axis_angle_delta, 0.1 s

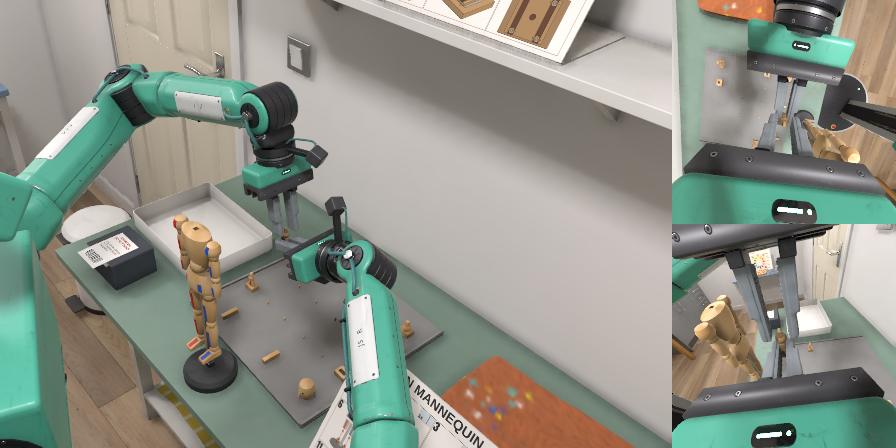R 533 168 1113, -31 89 -34, 94 33 0, 7. L 533 170 1153, 7 -20 -98, -95 -33 0, 20. Base. Camera 247 -639 1795, 34 73 -60, 92 -39 5

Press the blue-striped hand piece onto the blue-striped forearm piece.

right position: 0.0 -0.1 -0.4; gripper: 0.0
left position: 0.0 0.0 0.4; rotation: 0.79 -0.55 -0.28 0.1
base: 0.0 0.0 0.0
